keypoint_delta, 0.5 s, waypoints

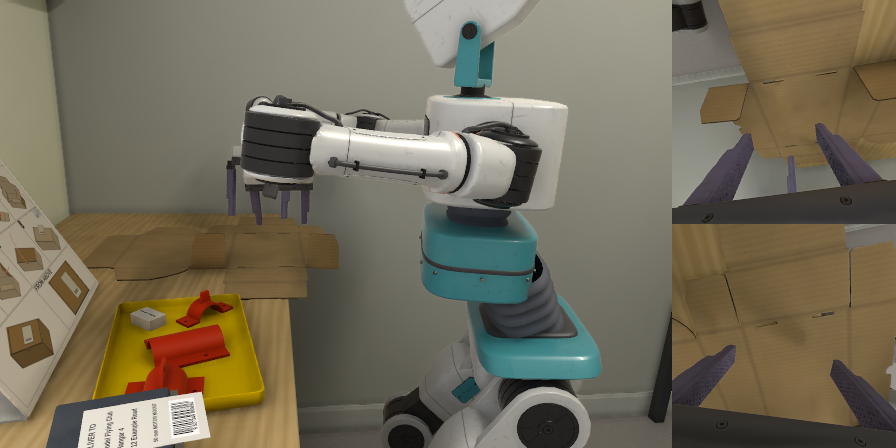R -189 332 1270, -1 99 -17, 98 -3 -20, 128. L -107 286 1062, -2 77 64, -100 4 -8, 84. Base. Camera 1201, 1 27 96, 100 -3 0

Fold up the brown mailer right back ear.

R464484574510505525429463380 L474533606486505487499511494 B500500500
